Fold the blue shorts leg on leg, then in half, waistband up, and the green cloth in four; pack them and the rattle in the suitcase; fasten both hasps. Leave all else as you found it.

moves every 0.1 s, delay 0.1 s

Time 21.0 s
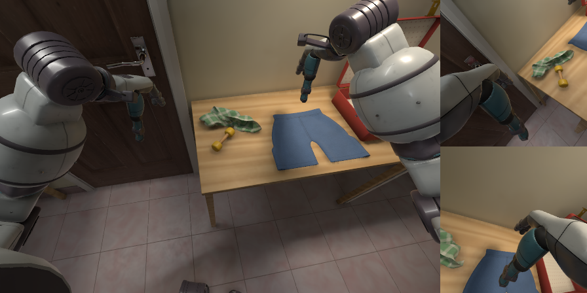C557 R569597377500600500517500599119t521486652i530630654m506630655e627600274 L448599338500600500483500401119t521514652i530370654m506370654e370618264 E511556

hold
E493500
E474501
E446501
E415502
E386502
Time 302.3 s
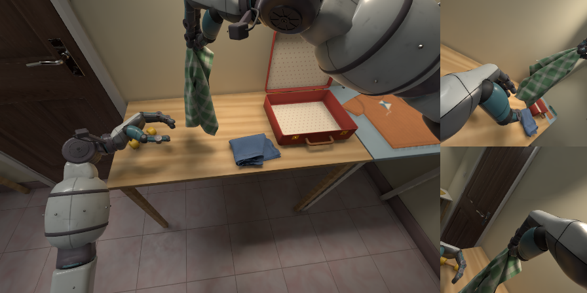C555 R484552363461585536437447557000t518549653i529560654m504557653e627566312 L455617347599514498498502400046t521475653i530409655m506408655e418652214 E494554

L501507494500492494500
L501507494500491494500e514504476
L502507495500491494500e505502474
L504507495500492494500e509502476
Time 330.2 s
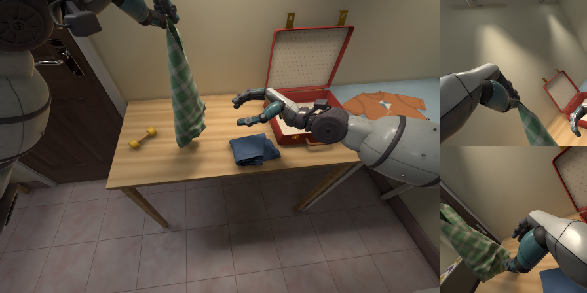C555 R516600354405531490487492599060t522518653i530599654m506598654e661577264 L472536354534574558472567431000t521448654i532435656m506442652e372597273 E494554

hold
hold
hold
hold
hold
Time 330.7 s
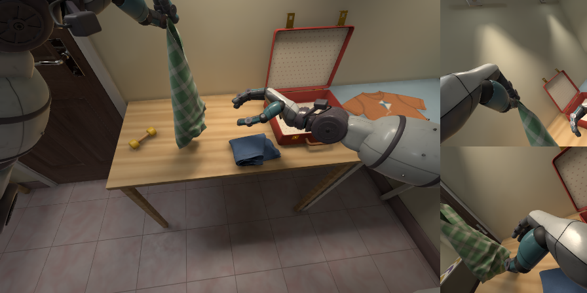C555 R516600354405531490487492599060t522518653i530599654m506598654e661577264 L472536354534574558472567431000t521448654i532435656m506442652e372597273 E494554

hold
hold
hold
hold
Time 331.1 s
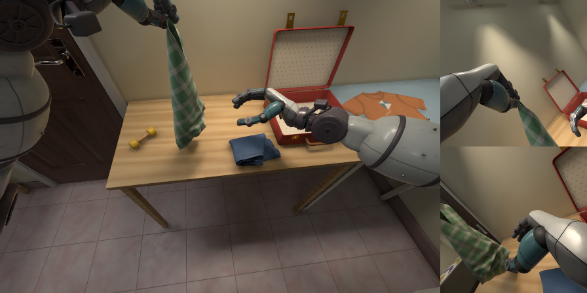C555 R516600354405531490487492599060t522518653i530599654m506598654e661577264 L472536354534574558472567431000t521448654i532435656m506442652e372597273 E494554

hold
hold
hold
hold
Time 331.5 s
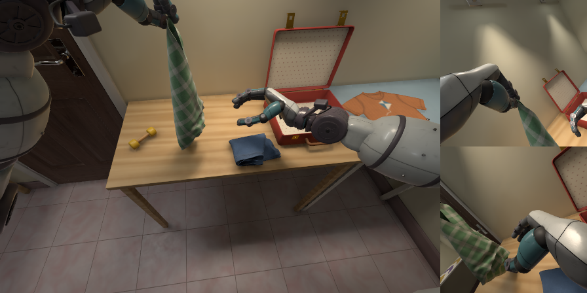C555 R516600354405531490487492599060t522518653i530599654m506598654e661577264 L472536354534574558472567431000t521448654i532435656m506442652e372597273 E494554

hold
hold
hold
hold
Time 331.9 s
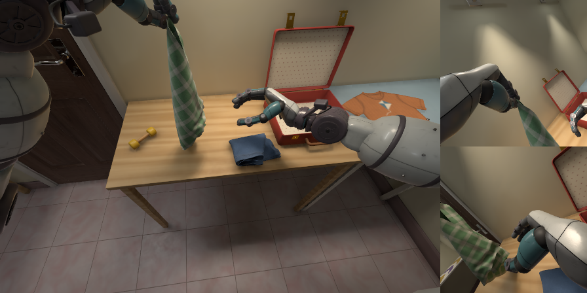C555 R516600354405531490487492599060t522518653i530599654m506598654e661577264 L472536354534574558472567431000t521448654i532435656m506442652e372597273 E494554

hold
hold
hold
hold
hold
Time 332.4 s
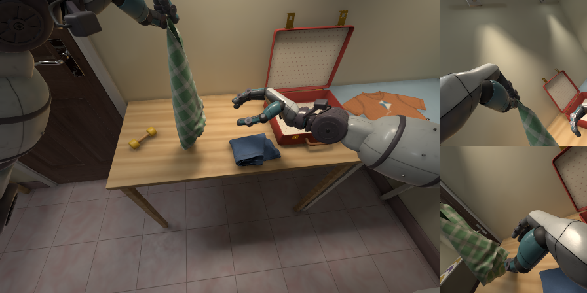C555 R516600354405531490487492599060t522518653i530599654m506598654e661577264 L472536354534574558472567431000t521448654i532435656m506442652e372597273 E494554

hold
hold
hold
hold
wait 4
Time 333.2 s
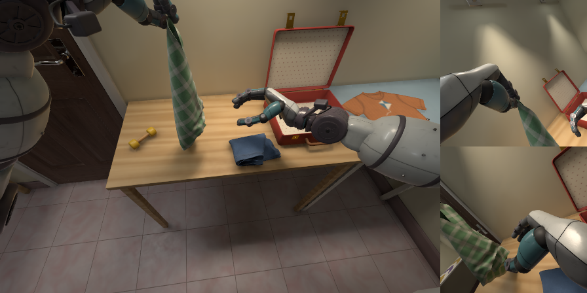C555 R516600354405531490487492599060t522518653i530599654m506598654e661577264 L472536354534574558472567431000t521448654i532435656m506442652e372597273 E494554

hold
hold
hold
hold
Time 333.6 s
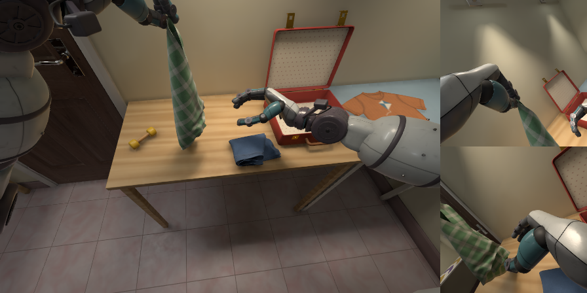C555 R516600354405531490487492599060t522518653i530599654m506598654e661577264 L472536354534574558472567431000t521448654i532435656m506442652e372597273 E494554

hold
hold
hold
hold
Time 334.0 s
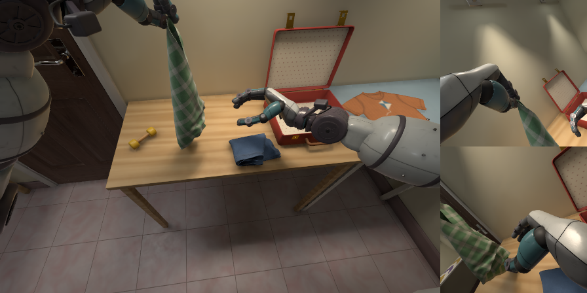C555 R516600354405531490487492599060t522518653i530599654m506598654e661577264 L472536354534574558472567431000t521448654i532435656m506442652e372597273 E494554

hold
hold
hold
hold
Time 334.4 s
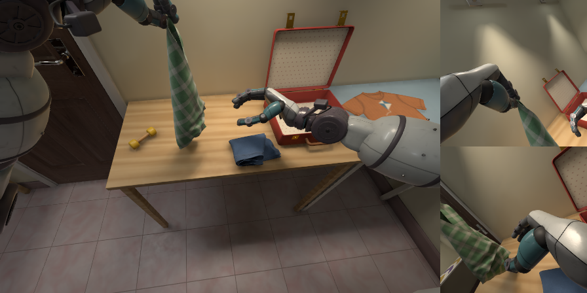C555 R516600354405531490487492599060t522518653i530599654m506598654e661577264 L472536354534574558472567431000t521448653i532435656m506442652e372597273 E494554

hold
hold
hold
hold
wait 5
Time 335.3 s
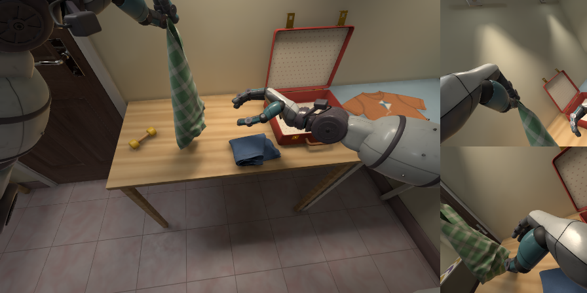C555 R516600354405531490487492599060t522518653i530599654m506598654e661577264 L472536354534574558472567431000t521448653i532435656m506442652e372597273 E494554

hold
hold
hold
hold
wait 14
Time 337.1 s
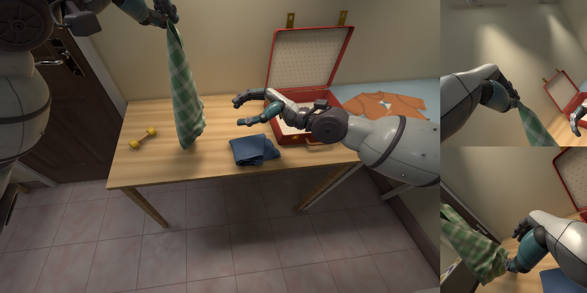C555 R516600354405531490487492599060t522518653i530599654m506598654e661577264 L472536354534574558472567431000t521448653i532436656m506442652e372597273 E494554

hold
hold
hold
hold
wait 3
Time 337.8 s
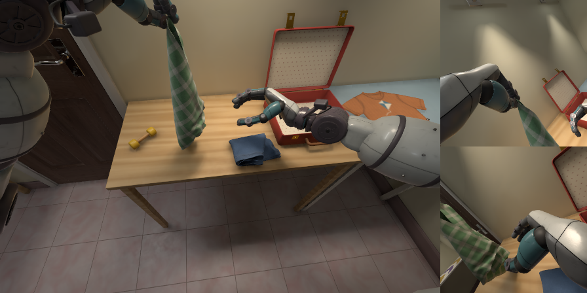C555 R516600354405531490487492599060t522518653i530599654m506598654e661577264 L472536354534574558472567431000t521448653i532436656m506442652e372597273 E494554

hold
hold
R499500500 L500500500500502500500
R498501500500499501500t500504500i500496500m500496500 L499500501500505500500
R498501499499499502500t500508500i500493500m500492500e498503501 L498500501500507500500
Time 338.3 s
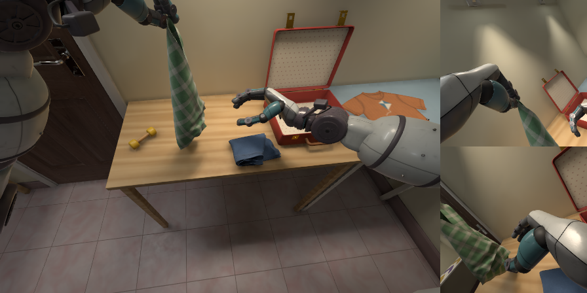C555 R516600354405530489486492599059t522518653i530598654m506597654e661577265 L472536354535574557469567432000t521448653i532436656m506442652e371597272 E494554

R497500499499499502500t500505500i500494500m500495500 L498500501500508500500
R496501498499498502500t500504500i500496500m500495500 L499500500500509500500
R497500499499498502500t500503500i500496500m500496500 L499500500500510499500
R497501499498498502500t500503500i500496500m500497500 L499500501500510499500
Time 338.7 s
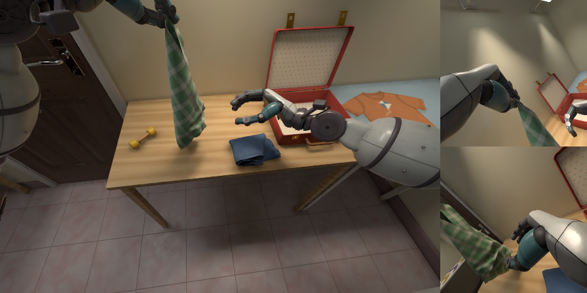C555 R515600353405527486484493598045t522525653i530591654m506590654e659582264 L472536354543574552461567437000t521448653i532436656m506442652e368596269 E494554

R496500499498498503500i500499500m500499500 L499500502500511500500
R495501499499498503500t500510498i500494499m500497499 L498500502499512500500
R495501499499497503500t499502500i500499500m500499500 L498500501499513499500
R495500499498497503500t500505499i500497500m500498500 L499500501500513499500
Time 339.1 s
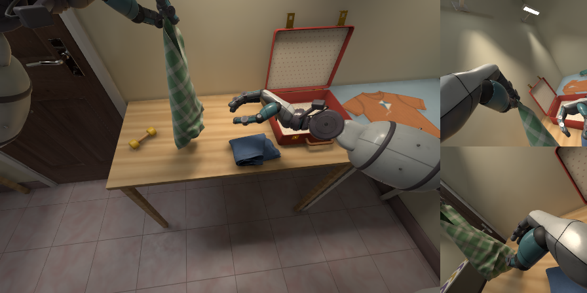C555 R513600352404523482481494598035t522531652i530586654m506587654e656590262 L472536354551574544450567445000t521448653i532436656m506441652e366594267 E494554

R495501498498498503500t500496501i500502501m500501501 L499500502500513500500
R495501498498498503500e493512499 L499499502500514500500
R496500499498497503500e492514499 L499500502500514500500
R496500499499497503500m500501500e491516498 L499500503499514499500
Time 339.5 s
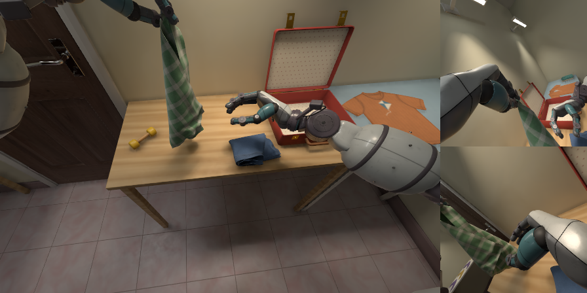C555 R511600352404518478477497597039t522528653i530588655m506588655e653596261 L472536354558574533440567456000t521448653i532436656m505441652e367594269 E494554

R495501499499497504500e491516498 L499501503499514499500
R495501499498497504500e491514499 L499500502500514500500
R495501499498498503500e492513499 L499500501500514500500
R495501498498498503500 L500499502499514500500
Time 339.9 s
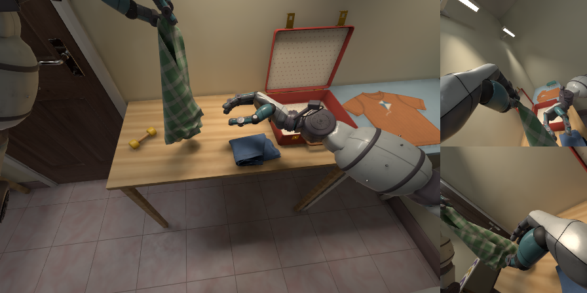C555 R509600351404513474473498596040t522528653i530588655m506588655e649602261 L472536354565574520433567470000t521448653i532436655m505441653e372595274 E494554

R495501499498498503500 L500500502499513500500
R496500499499497503500 L500500502500512500500
R496500499499497502500 L500501502500511501500
R496501498498498502500 L500500502499511501500
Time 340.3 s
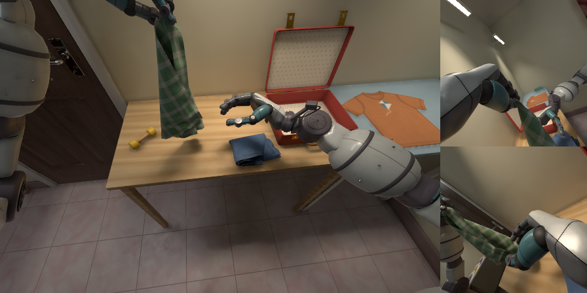C555 R507600350405508470469499595040t522528653i530588655m506588655e646607260 L472536354567574508428567483000t521448653i532436655m505441653e377595280 E494554

R497500499499499502500 L500500501499510500500
R497501499499499502500 L500500501500509500500
R497500500499498502500 L500500501500508500500
R497500499499498502500 L500500501500507500500
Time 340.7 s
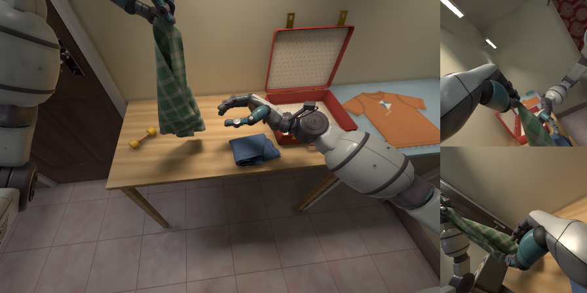C555 R505600349406505467467500595040t522528653i530588655m506588655e644610260 L472536354568574498427567493000t521448653i532436655m505441653e382594285 E494554

L500500501500506501500
R499500499 L500499501500504501500
hold
hold
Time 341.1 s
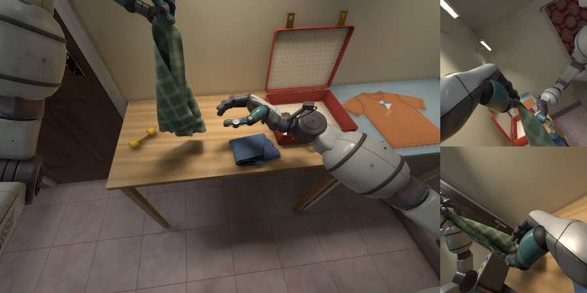C555 R505600349406504467467500594040t522528653i530588655m506588655e643611260 L472536354567574494426567497000t521448653i532436655m505441653e383592288 E494554

hold
hold
hold
hold
